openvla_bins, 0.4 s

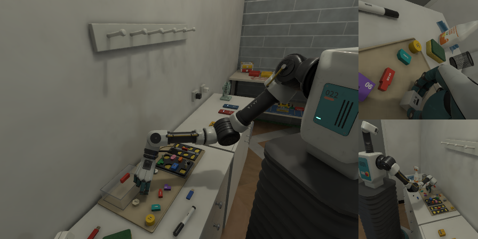R -150 304 811, -23 86 46, -10 45 -89, 28, tips 15 24 124, 24 67 126, 7 67 126, -10 40 66, -21 39 59. Base. Camera 1487, -3 -89 -45

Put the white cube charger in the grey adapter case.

128 128 128 128 128 128 27 129 140 125 127 123 126 128 123 127 128 128 124 128 128 125 128 128 128
